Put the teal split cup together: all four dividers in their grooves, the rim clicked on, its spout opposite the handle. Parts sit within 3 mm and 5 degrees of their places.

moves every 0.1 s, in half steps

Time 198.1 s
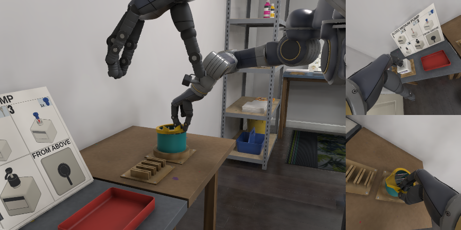C514 R510569496500600498425501566007t515535624i524556626m506557625r490542556l478542551e556519553 L497508362500600500599500485096t515512623i521394624m504394625r487393622l472396602e570503317

R506508497507500507500
R504510498507500509500
R502506500505500506500
hold
R502498502
hold
Rt502507498i499496498m500497498
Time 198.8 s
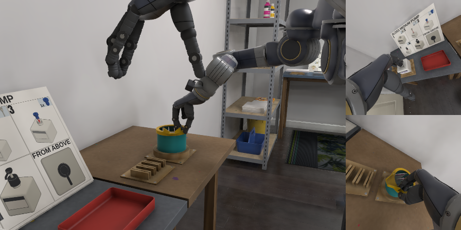C514 R510571495495600502425495566007t515535624i524556626m506557625r490542556l478542551e554519552 L497508362500600500599500485096t515512623i521394624m504394625r487393622l472396602e570503317

Rt501502500i500499500m500499500
R502496500t500499500i500501500m500501500
R502494500t500498500i500502500m500502500
R502492502t500497500i500503500m500504500
R502490502t500496500i500504500m500504500
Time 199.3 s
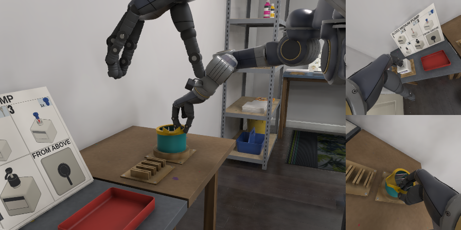C514 R510570495495600502425495566012t515532624i524559626m507559625r490542556l478542551e554519552 L497508362500600500599500485096t515512623i521394624m504394625r487393622l472396602e570503317

R500488504500498500500t500489500i500513499m500512500r500500503l500498504
R498484504500496500500t500481500i500520499m500519500r500499504l500499503
R495484507500496500500t500475500i500525499m500525500r500500505l501498506
R493484509500494500500t500473500i500526500m500527500r500500504l501499504
R491484509500494500500t500482500r500500504l500500503
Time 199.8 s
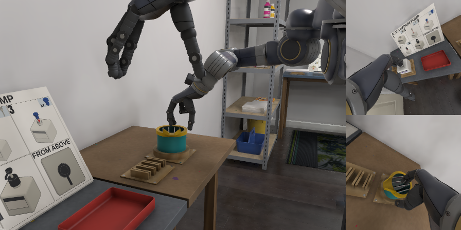C514 R509566497495600502423495563066t515506625i524587625m507587626r490542561l479539557e556517553 L497508362500600500599500485096t515512623i521394624m504394625r487393622l472396602e570503317

R491488509500492498500r500500502l500500502
R491494511500492498500r500500502e511484513
R489498513498492498500l501500501
R487498513498490500500l501500501
R489498511500490500500r500499501
